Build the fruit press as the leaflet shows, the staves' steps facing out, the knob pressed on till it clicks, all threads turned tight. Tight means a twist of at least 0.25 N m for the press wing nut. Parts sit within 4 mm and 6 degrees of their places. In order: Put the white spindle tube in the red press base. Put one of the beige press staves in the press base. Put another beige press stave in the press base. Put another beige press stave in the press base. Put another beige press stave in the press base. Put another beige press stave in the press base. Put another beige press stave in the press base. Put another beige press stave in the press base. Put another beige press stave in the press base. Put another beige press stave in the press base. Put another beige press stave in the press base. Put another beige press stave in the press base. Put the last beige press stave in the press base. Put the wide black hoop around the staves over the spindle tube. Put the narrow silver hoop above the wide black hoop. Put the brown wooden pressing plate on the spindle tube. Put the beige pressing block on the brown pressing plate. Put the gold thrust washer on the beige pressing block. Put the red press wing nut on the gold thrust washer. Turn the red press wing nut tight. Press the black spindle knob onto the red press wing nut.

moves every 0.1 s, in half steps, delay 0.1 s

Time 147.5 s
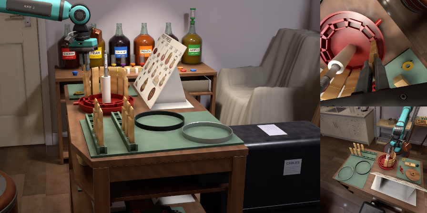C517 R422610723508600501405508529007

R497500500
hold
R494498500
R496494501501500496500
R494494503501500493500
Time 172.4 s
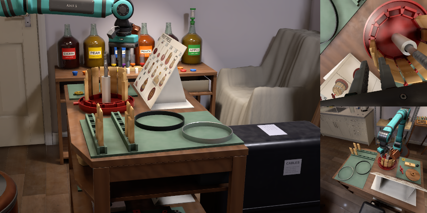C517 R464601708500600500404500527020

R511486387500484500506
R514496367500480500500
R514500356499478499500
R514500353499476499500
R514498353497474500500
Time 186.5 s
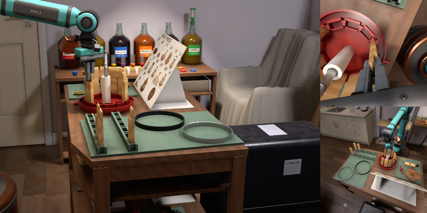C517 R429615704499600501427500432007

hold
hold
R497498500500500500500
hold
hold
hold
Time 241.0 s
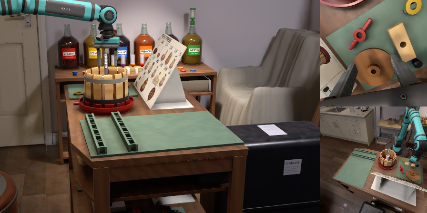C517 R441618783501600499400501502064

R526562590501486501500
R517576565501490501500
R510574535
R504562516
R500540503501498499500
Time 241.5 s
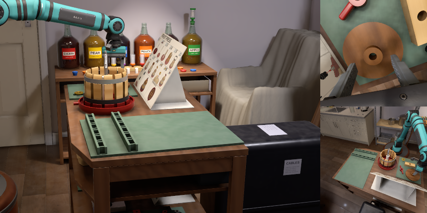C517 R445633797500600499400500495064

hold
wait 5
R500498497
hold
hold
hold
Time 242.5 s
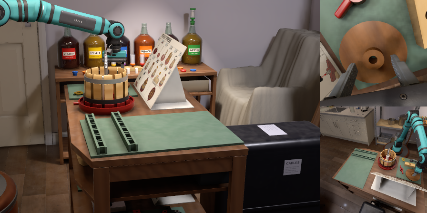C517 R445636796501600500400501494064

R500508497501500501500
R500518497
R500526497
R499524499
R499516499
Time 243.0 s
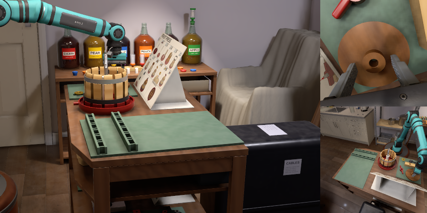C517 R445640796500600500400500494064

hold
hold
R499496499500500500460
R499496499500500500460
R499496499500500500460
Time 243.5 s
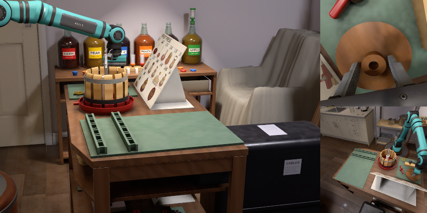C517 R446641796500600500400500494043

R499498499500500500490
R499498499500500500490
R499498499500500500490
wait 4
R499466499500502500500
R499432499
R500388497500506500500
R499360493500512500500
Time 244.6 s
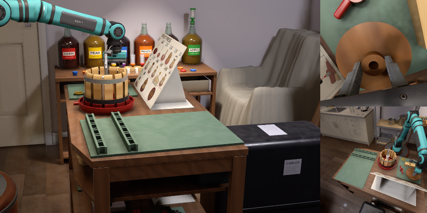C517 R446632796500600500400500496043

R500348477500516500500
R497350458500518500500
R497364429500520500500
R497380407500522500500
R499402383500524500500
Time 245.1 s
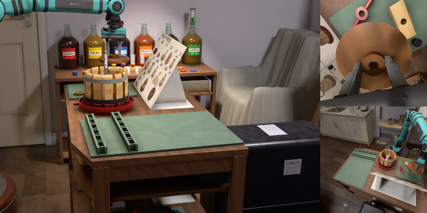C517 R445602786500600500400500510043

R498418368500524500500
R496428357500524500500
R496434354499524499500
R496436352499524499500
R497438353497524500500
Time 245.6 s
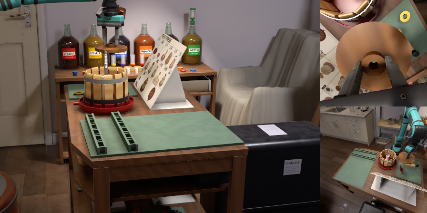C517 R445587757500600501404500527043

R497436353499524501500
R498438354497522500500
R496440360499518499500
R496448371499514499500
R496476402499510499500
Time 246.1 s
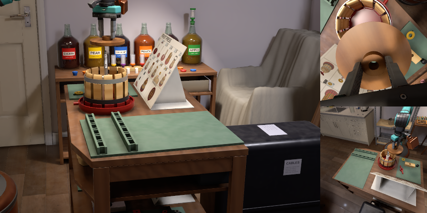C517 R444574726500600501409500542043

R499504434497508500500
R500522466
R497526486
R497524497
R497520500
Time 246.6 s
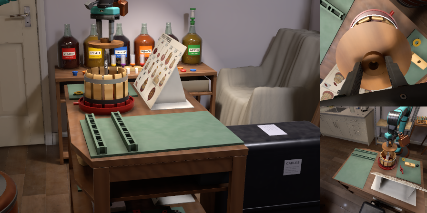C517 R444578718500600499411500545043

R497514500
hold
hold
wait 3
R497496503
hold
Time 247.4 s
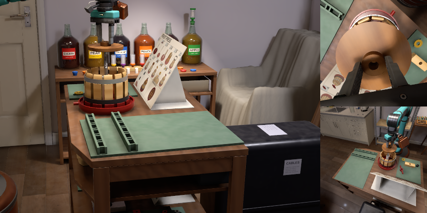C517 R444580717500600499411500545043

hold
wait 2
R496500501
R496504501503502500500
R496508501
R497508500
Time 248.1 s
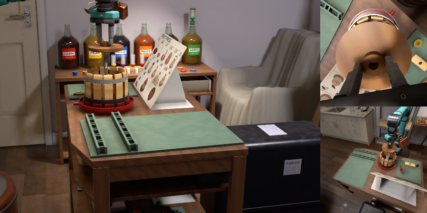C517 R444581718500600500411500545043

R497510500500500500500
R497510500
R497510500
R497508500
R497508500
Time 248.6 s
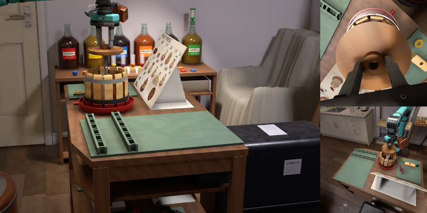C517 R444584718500600500411499545043

R497508500
R497508500
R497508500
R496506501
hold
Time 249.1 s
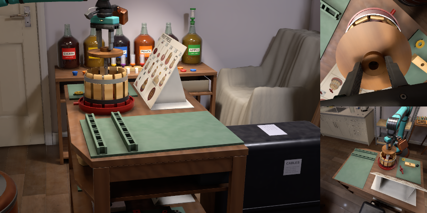C517 R444586718500600501411500545043

hold
hold
R499510501
R499526501
R497546500
R497558500
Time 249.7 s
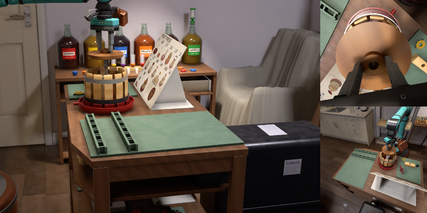C517 R444589718500600500411500545043

R497566500
R499566499499500499500
R500560500
R497550500
R497540500
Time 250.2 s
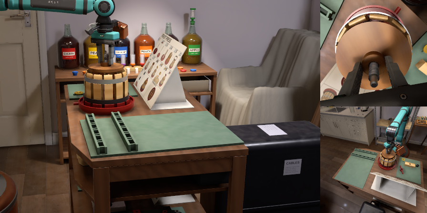C517 R444603718500600500411500545043

R497528500
R497516500
R499506501
hold
hold
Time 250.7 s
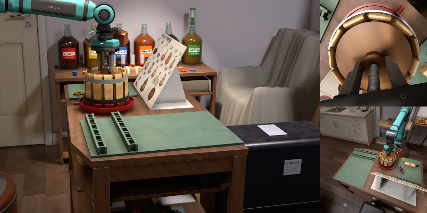C517 R444609718500600500411500545043

R499500501500500500513
hold
hold
hold
R497486500
R497460500
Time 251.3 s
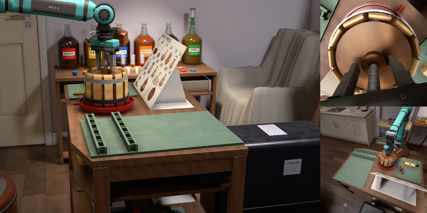C517 R444609718500600500411500545056

R497434506499498501500
R497420514500494500500
R496436530500490500500
R494466548500486500500
R489502571500482500504
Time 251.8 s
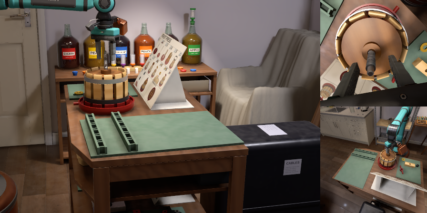C517 R444596722500600500409500541056

R482530598500476500500
R470546615500470500500
R459554626500464500500
R451556626500460500500
R444556624500458500500
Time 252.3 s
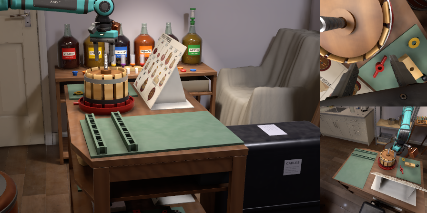C517 R438606745500600499402500519060

R438556622503458500500
R435556619503460500500
R434558615503462500500
R434560609501466501500
R442568592501470501500
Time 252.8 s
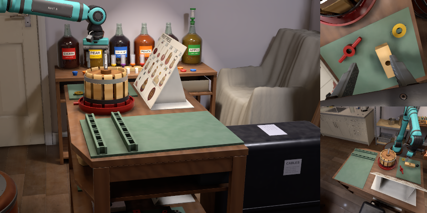C517 R425618771500600499401500490060

R456582569501476501500
R472584542503482500500
R486572520
R493550507
R497526500500498500500
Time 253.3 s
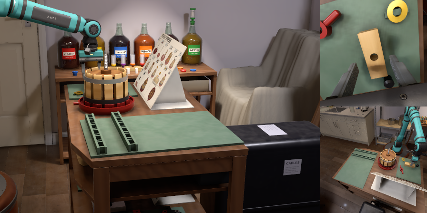C517 R419634780500600500402500478060

hold
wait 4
R500498497
hold
hold
hold
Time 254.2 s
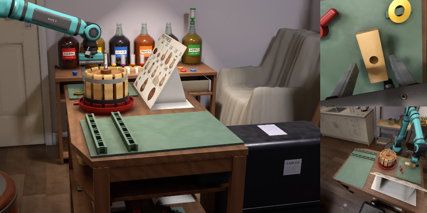C517 R419636780500600500403500477060

R497506497
R497516497
R497524497
R497528497
R499524499
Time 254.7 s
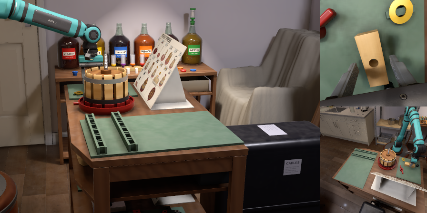C517 R419640780500600500403500477060

R499520499503500500460
R499512499503500500460
R499504499501500499460
R499500499500500500461
hold
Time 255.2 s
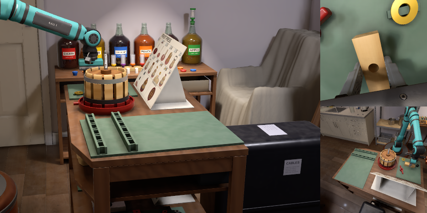C517 R419642780500600501403500477040

hold
R499496499
R499472499
R499440499
R497398497
R500370494
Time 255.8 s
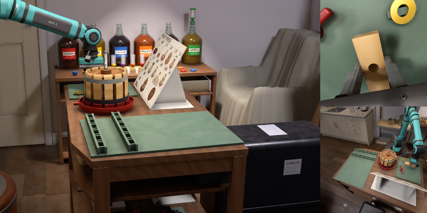C517 R419637780500600501403500477040

R504358484
R510358470
R517366449
R525378429
R535394408
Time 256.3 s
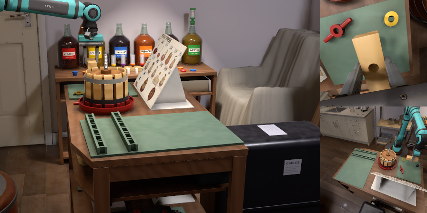C517 R421608774500600501403500477040

R542408392
R547420383
R548428376
R549430374
R548432373
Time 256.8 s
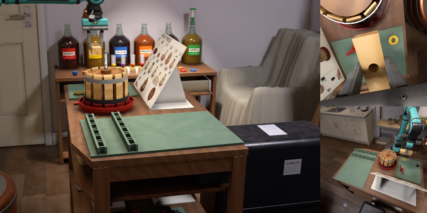C517 R431590751500600501403500477040

R548432373
R548434376
R545442387
R538458402
R525486429
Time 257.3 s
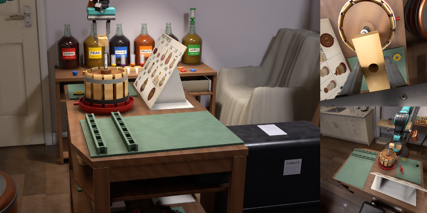C517 R441576725500600501403500477040

R516510456
R506520480
R501522493499500499500
R499522499
R497522500
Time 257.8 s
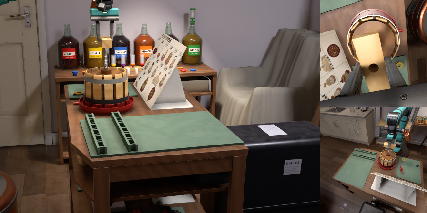C517 R444579717500600500403500477040

hold
hold
hold
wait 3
R496498504
hold
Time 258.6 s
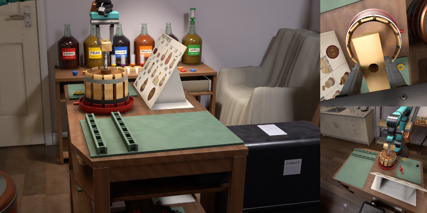C517 R444581717500600500403500477040

hold
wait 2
R497500500
R499504501
R499506501
R499508501
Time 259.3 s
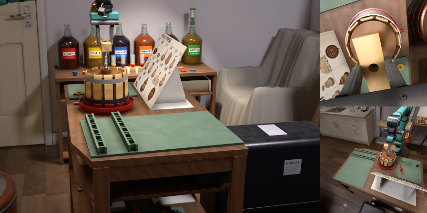C517 R444582718500600500403500477040

R497508500
R497510500
R497510500500500500500
R499510501
R499510501
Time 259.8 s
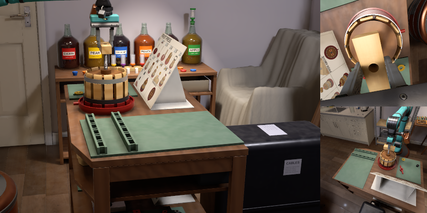C517 R444585718500600500403500477040

R497510500
R497510500
R497508500
R497506500
hold
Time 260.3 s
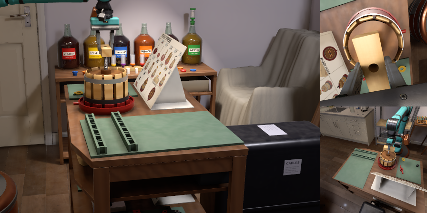C517 R444587718500600500403500477040

hold
hold
R499510501
R499524501
R499544501
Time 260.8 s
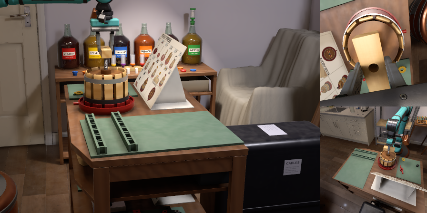C517 R444590718500600500403500477040

R499554501
R499552501
R497546500
R497536500500500500500
R496528501
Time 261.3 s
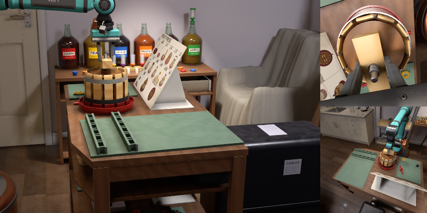C517 R444601718500600500403500477040

hold
R499506501
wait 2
R497498500
R497498500499500501515
hold
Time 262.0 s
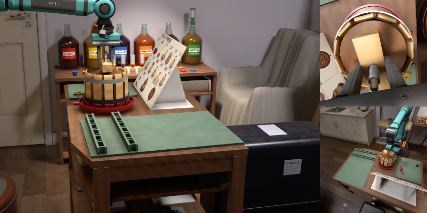C517 R444603718500600501403500477040

hold
hold
R497494500
R497474500
R496452501
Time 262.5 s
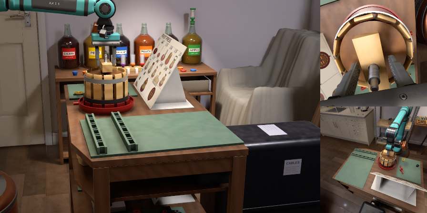C517 R444602718499600500403499477055

R492436508
R482434518500498500500
R463458540500494500500
R443486559501490499503
R422512583500488500500
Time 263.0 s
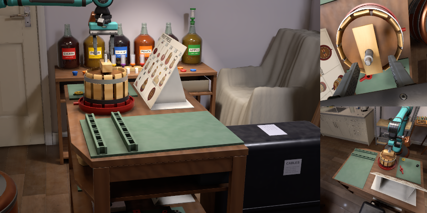C517 R439592723499600500403499475058

R408526598500484500500
R401532605500482500500
R401536605501480499500
R408544598501480499500
R418556588501480499500
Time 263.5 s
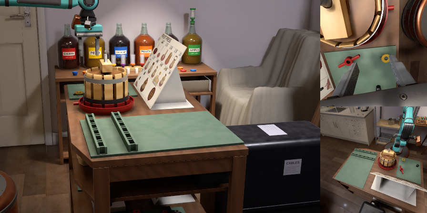C517 R420599745500600499407500462058

R431570572501482501500
R443586559501484501500
R459604544501484501500
R470618530501484499500
R483626517501486499500
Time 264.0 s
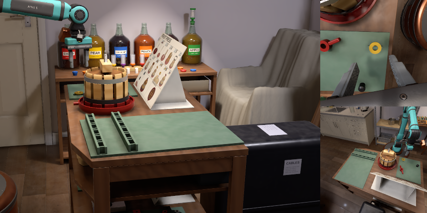C517 R409619757500600499413500451058

R490622507501488499500
R496600501501492501500
R499574499
R499540499
R499518499
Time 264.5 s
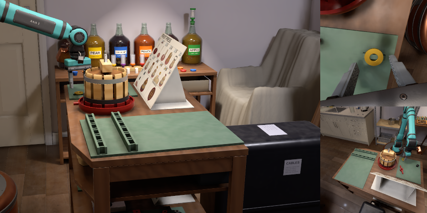C517 R408639758500600500416500446058

hold
hold
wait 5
R499506499
R500514497500498497500
R500520497
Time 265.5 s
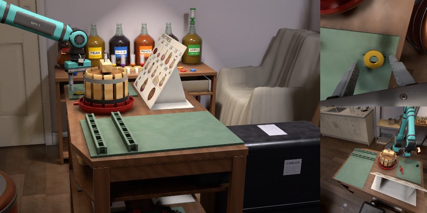C517 R408641758500600500416500446058

R499520499
hold
R497506500
R499500499
R499498499500500500460
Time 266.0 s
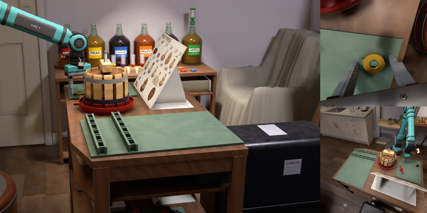C517 R408644758501600500416501445058

R499498499500500500460
R499498499500500500460
R499498499500500500490
R499498499500500500490
R499498499500500500490
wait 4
R499468499
